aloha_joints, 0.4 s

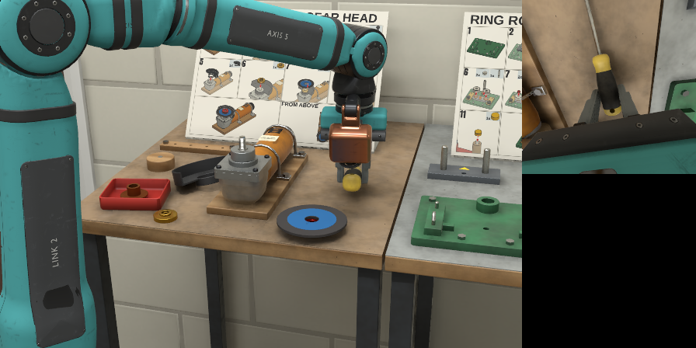R joints 51 -1 109 0 72 136, 417 -446 38, 0 0 -100, -14 -99 0, 32. Camera -780 -347 532, 92 5 -38, 4 -100 -3
[0.898, -0.023, 1.899, 0.003, 1.261, 2.382, 0.29]

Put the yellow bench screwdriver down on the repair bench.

[0.902, -0.017, 1.939, 0.000, 1.218, 2.380, 0.27]
